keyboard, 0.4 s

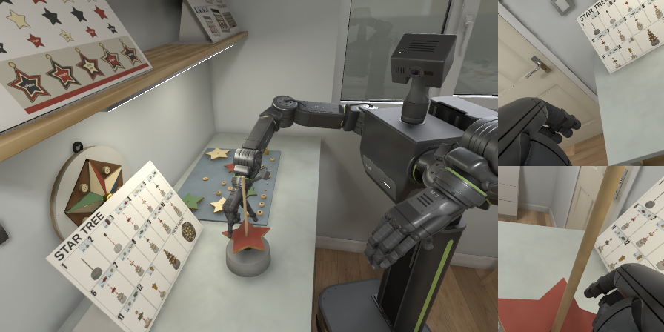R -46 585 669, 26 92 -29, -75 0 -66, 61, tips 13 -10 103, 13 89 104, 5 37 62, -8 33 54, -18 33 49. L 223 359 345, 0 100 0, 99 0 15, 81, tips 13 10 103, 18 -89 104, 3 -90 105, -11 -90 102, -24 -88 86. Base. Camera 704, -2 49 87, 100 5 0

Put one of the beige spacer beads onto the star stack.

R> a6 w26 x23 thumb 0 18 2 index 0 -13 1 little 0 0 1
